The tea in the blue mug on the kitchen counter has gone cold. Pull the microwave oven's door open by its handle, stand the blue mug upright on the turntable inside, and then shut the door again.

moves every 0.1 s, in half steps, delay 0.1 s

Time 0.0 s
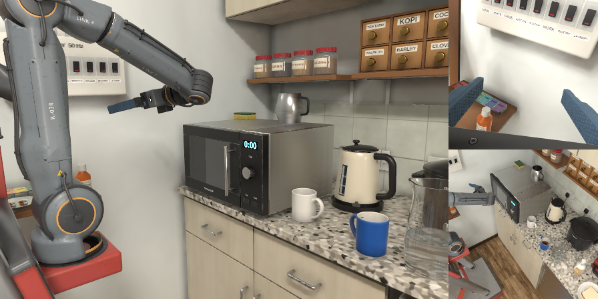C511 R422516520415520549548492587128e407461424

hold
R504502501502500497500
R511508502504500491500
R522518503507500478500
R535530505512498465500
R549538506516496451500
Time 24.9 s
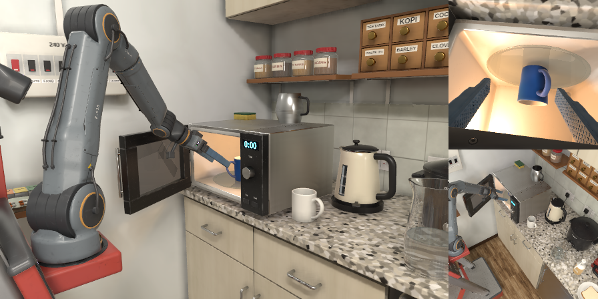C511 R491572567567562541449499586106e419464454

R444466412492516512460
R445466406493518510460
R448468405493520510460
R450470406495520511463
R446470408495522511500
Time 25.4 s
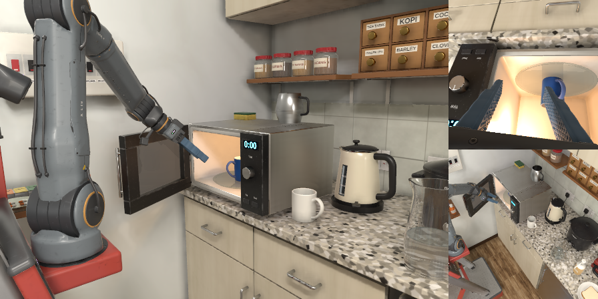C511 R476563543567569527463499593063e412461430

R440474409496524509500
R433476414496524509500
R428478418496526509500
R421482423496526509500
R415486429497526508500
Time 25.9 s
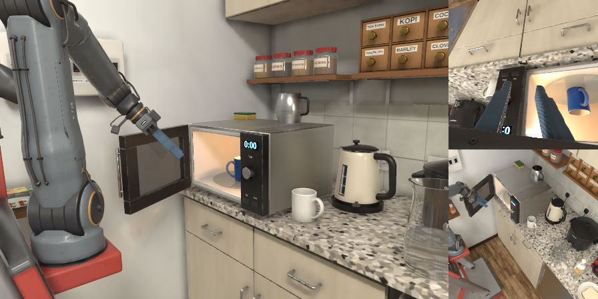C511 R459556520565575512484499599040e412462412

R409490439496524509500
R401496450497522512500
R399502468497514515500
R395508485497506519500
R395516506498496525500
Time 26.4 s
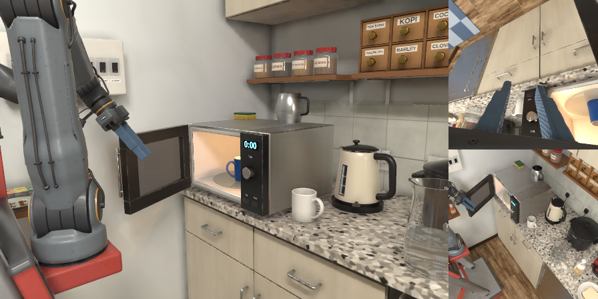C511 R433554507559581500500499600040e417462410

R396522522498490528500
R404528539497484529500
R411534554497482529500
R427538566497482527500
R441540574497482527500
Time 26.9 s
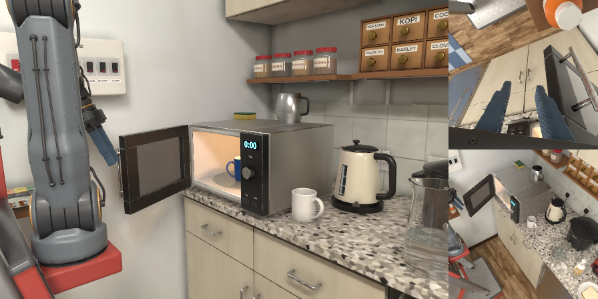C511 R409561514540592504490500600040e416461418

R456544584498482525500
R472544585498486521500
R489538574499496509500
R501530556503504499500
R513520535504510491500
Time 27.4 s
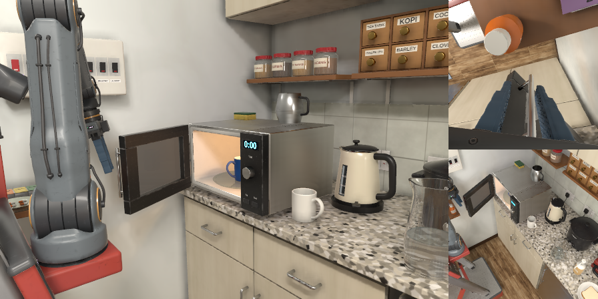C511 R400573536524597504479501598040e408461441

R522512517506516484500
R527508506503520481500
R528504502503520481500
R522504500502516482500
R516502498502512487500
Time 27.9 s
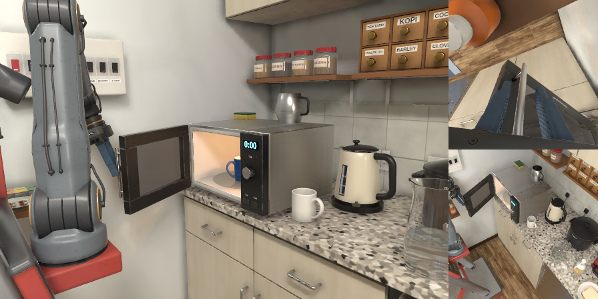C511 R405575539537593502494500600040e406462447

hold
R503500499
hold
hold
R500500500500500500460
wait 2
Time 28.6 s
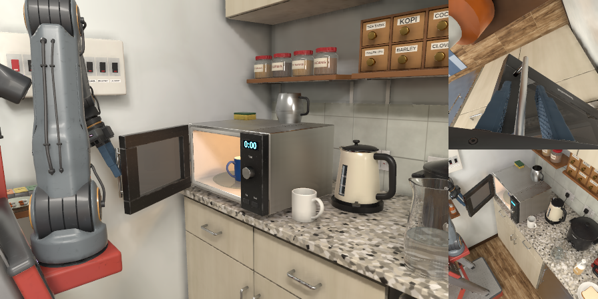C511 R407576539543590501499500600039e405463449

hold
hold
hold
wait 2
R509500497
R522500488498496499500
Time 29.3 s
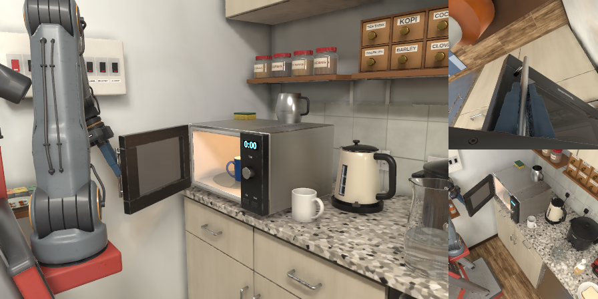C511 R407576539543590501499499600012e406463448

R542500477498492499500
R560500468498488499500
R574500465498486499500
R584500465498484499500
R590500469498484499500
